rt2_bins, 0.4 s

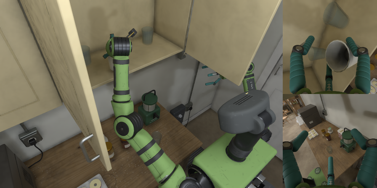R 446 -318 508, 50 84 -21, 85 -43 31, 102. L 670 126 728, 82 -27 -51, -51 -74 -43, 82. Camera -23 464 1166, 59 -42 -69, -58 -81 0

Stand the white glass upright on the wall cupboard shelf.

0 128 128 128 128 128 128 0 133 129 124 128 128 131 103
